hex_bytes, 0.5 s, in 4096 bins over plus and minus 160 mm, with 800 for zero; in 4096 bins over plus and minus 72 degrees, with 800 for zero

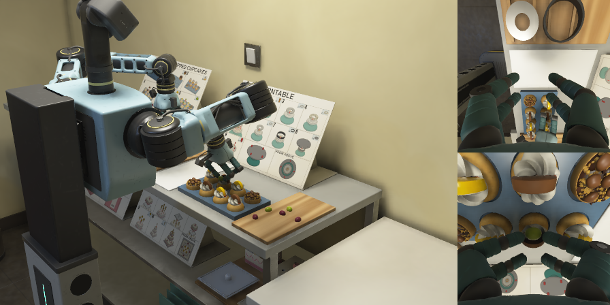R -17 730 1594, 22 96 20, -67 0 75, 22, tips 19 -19 109, 19 19 109, -19 18 109, -19 -18 109. L -210 609 1715, 0 100 0, 76 0 65, 43, tips 19 30 131, 19 -30 131, -19 -30 131, -19 29 131. Base. Camera 774, -1 37 93, 100 1 0

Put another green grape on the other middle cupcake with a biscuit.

77A6AF729817802844D008008008008008008008008008008008008008008008008008008009C7800800800800800800800800800800800800800800800
